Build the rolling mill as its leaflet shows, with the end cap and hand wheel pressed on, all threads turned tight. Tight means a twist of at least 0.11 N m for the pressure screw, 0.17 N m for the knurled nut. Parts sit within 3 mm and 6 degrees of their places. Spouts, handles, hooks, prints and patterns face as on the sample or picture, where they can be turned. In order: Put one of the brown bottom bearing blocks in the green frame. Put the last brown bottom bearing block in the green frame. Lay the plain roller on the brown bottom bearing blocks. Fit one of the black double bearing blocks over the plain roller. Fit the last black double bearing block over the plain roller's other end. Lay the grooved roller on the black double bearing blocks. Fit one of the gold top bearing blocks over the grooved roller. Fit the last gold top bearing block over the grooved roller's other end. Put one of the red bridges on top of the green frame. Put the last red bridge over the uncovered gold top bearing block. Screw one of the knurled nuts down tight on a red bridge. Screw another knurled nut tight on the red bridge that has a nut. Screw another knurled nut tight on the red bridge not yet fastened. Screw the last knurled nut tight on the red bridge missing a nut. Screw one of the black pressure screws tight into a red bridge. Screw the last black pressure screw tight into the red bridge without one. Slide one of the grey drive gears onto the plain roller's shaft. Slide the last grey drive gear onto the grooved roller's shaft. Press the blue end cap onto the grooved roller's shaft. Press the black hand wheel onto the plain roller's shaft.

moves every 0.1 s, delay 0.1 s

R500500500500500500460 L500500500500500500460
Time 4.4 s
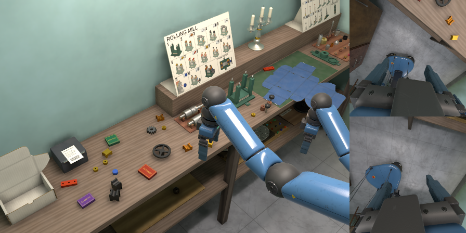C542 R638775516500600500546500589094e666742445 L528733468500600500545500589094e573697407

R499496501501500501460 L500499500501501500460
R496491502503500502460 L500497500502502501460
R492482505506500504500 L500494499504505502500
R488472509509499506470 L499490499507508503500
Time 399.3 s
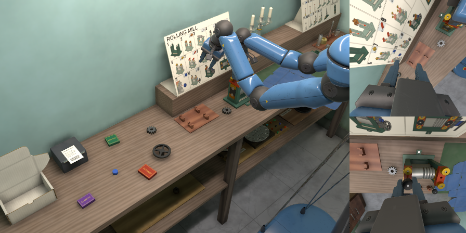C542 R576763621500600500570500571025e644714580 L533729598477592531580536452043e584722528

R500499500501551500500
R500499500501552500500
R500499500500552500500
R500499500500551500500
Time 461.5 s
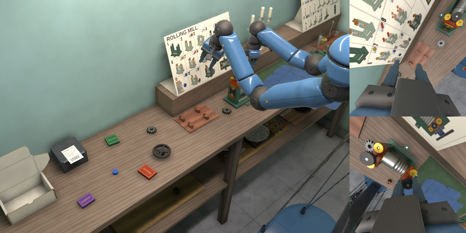C542 R596763638500600500514500599025e655721587 L533729598477592531580536452043e584722528

R500499500500549500500
R500499500500549499500
R500499500500549499500
R500499500500549500500
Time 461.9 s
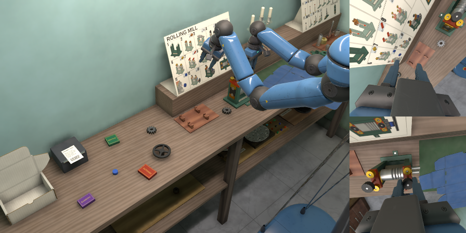C542 R596763638500600500578500563025e655721587 L533729598477592531580536452043e584722528

R500499500501546500500
R500499499500530500504
R500500499500511500500
R500500500500503500500
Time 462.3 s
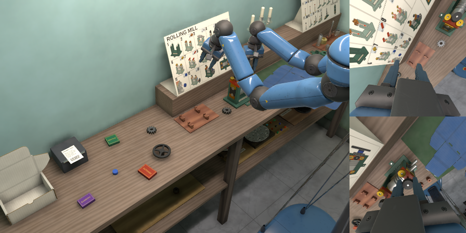C542 R596763638500600500600500507027e655721587 L533729598477592531580536452043e584722528

hold
hold
hold
R500500500500515500500
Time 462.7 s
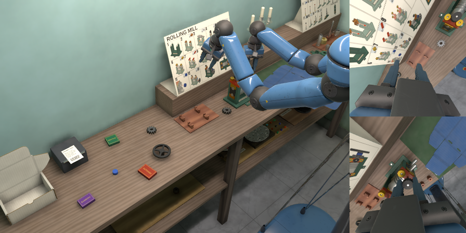C542 R596763638500600500600500505027e655721587 L533729598477592531580536452043e584722528

R500500500500527500500
R500500499500519500500
hold
R500499499500501500504
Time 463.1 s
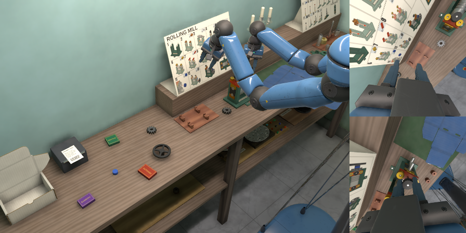C542 R596763638500600500598500479025e655721587 L533729598477592531580536452043e584722528

hold
R500499500500499500500
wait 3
R500499500500499500540
R500499499500499500540
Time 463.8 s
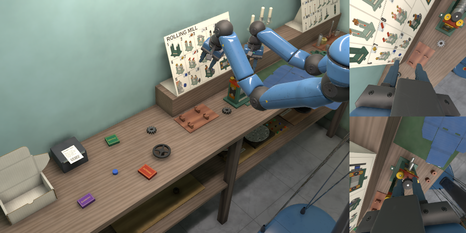C542 R596763638500600500598500479025e655721587 L533729598477592531580536452043e584722528

R500499499500500500540
R500500500500500500538
R501500500
hold
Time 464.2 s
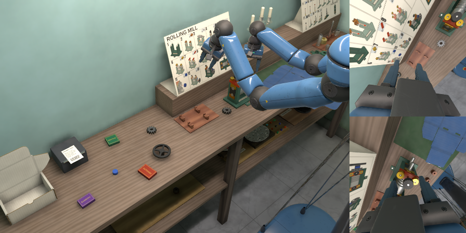C542 R596763638500600500598500479064e655721587 L533729598477592531580536452043e584722528

hold
hold
R500498500
R500495500
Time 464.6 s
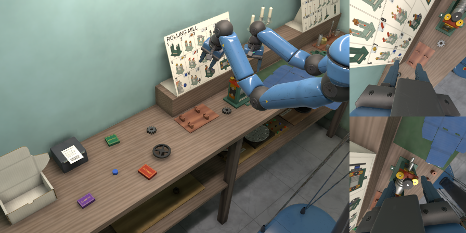C542 R596763638500600500598500479067e655721587 L533729598477592531580536452043e584722528

R499490499501500501500
R498485497502499502500
R496484491503496503500
R493485484504493504500
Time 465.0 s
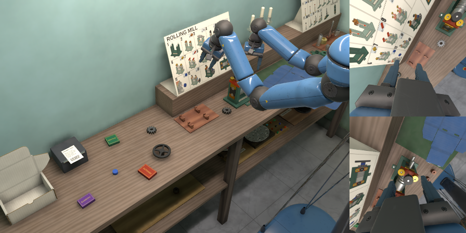C542 R595758637498600502598502480067e655721586 L533729598477592531580536452043e584722528

R490489476505489505500
R487495468505486504500
R485499463504484503500
R484500462504483502500
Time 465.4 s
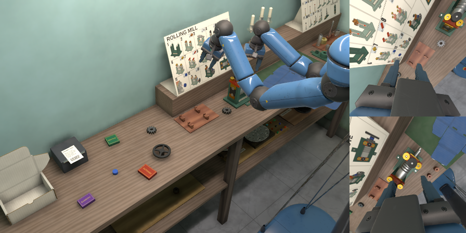C542 R590754625490599508600510499067e656727579 L533729598477592531580536452043e584722528

R485503463504483501500
R487508466503483499500
R488515471503483498500
R490522476504483499500
